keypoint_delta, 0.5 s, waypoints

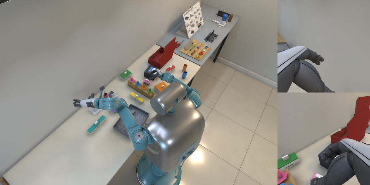R 147 1230 1140, -73 67 13, 19 1 98, 51, tips 15 14 125, 21 80 125, 4 80 125. L -314 955 687, -40 53 75, 88 0 47, 96, tips 15 12 123, 21 -106 124, 4 -106 125. Base. Camera 1381, 3 79 61, 100 -3 0

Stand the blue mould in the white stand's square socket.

R685499516504505562541505539t500501500i500500500m500501500 L500500500500500500500500500 B500500500
